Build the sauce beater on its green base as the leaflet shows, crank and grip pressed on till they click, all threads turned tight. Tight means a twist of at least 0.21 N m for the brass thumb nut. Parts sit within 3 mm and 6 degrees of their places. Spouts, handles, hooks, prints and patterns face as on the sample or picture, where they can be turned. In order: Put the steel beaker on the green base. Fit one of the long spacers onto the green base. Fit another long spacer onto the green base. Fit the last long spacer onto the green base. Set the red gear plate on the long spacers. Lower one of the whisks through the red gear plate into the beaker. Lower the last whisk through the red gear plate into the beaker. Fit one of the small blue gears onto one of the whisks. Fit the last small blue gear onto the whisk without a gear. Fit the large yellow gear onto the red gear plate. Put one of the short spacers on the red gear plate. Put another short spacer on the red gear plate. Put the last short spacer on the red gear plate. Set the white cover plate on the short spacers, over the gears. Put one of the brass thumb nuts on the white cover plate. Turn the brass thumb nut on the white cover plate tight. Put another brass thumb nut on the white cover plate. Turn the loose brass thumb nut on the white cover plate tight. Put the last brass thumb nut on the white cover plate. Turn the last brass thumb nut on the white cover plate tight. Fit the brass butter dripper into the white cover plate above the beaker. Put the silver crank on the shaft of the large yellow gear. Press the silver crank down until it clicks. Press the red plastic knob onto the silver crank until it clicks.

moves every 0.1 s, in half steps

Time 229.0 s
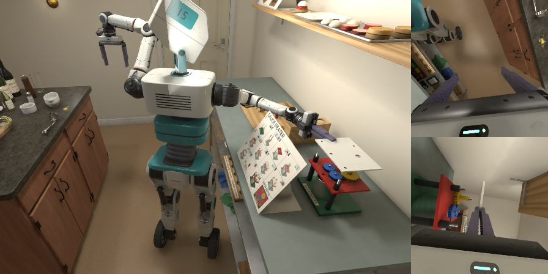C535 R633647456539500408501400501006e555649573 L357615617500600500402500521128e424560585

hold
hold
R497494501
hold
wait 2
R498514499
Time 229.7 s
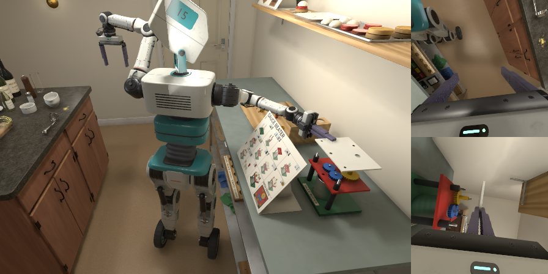C535 R633647456539499408501400501006e555649573 L357615617500600500402500521128e424560585

R498530499497500497500
R498540499
R500540500
R498530499
R497518501
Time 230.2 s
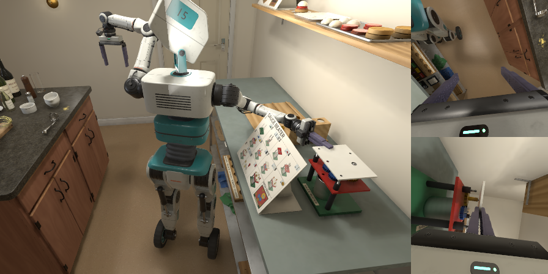C535 R632657456539499408500400501006e552657570 L357615617500600500402500521128e424560585

R497510501
R500506500
R500502500
hold
hold
hold
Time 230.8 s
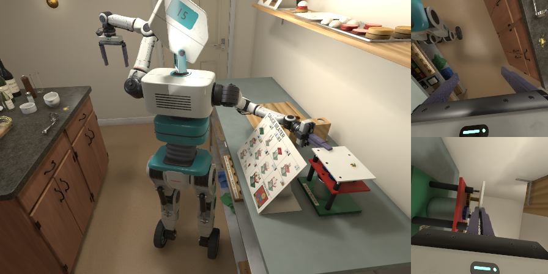C535 R632659456539499408500400501006e551659569 L357615617500600500402500521128e424560585

R500500500
R500506500
R498510499498502499500
R498512499
R500514500
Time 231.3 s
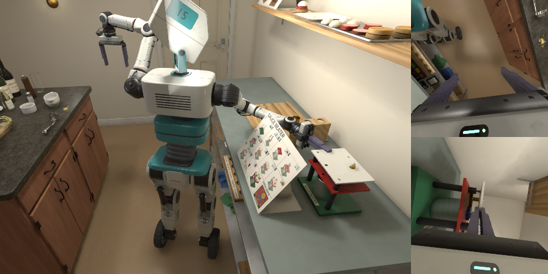C535 R633662456538500408500400500006e551660568 L357615617500600500402500521128e424560585

R498518499
R498516499
R498512499
R494504498
R492500498501500498500
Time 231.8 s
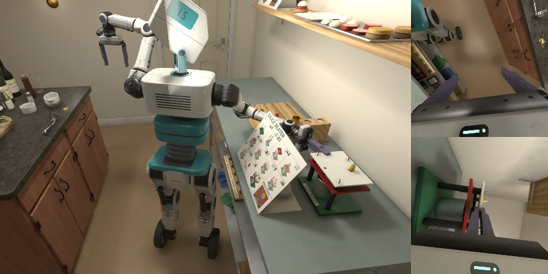C535 R632666456539499408500400501006e549664567 L357615617500600500402500521128e424560585

R501500504
R508500509500500500500
R504500501500500500500
R496500492500502500500
R494500500500500500500
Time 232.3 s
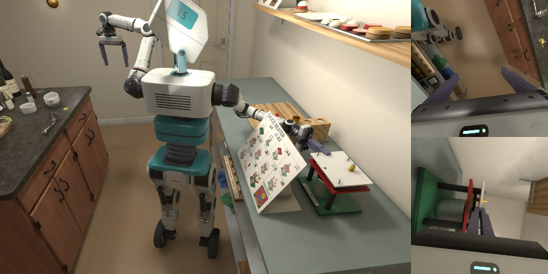C535 R632666456539500408500400500006e549663567 L357615617500600500402500521128e424560585

R495500515500498500500
R497500516
R496500513
hold
hold
R499496502496500499500
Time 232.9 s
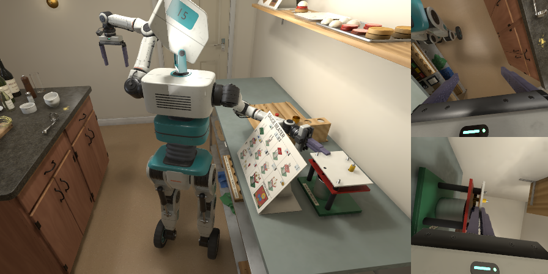C535 R632666456539500408500400500006e549663567 L357614617500600500402500521128e424560585

hold
R499496504498500499500
hold
R500498500
hold
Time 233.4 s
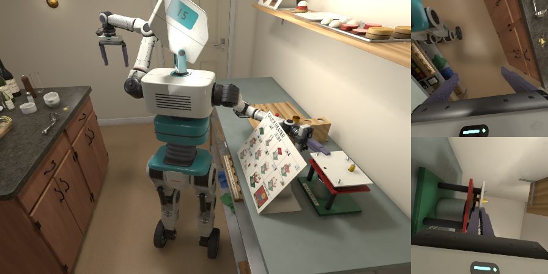C535 R632666456539499408500400501006e549663567 L357615617500600500402500521128e424560585

hold
hold
R500498500498500499510
R500498500500500500508
hold
hold
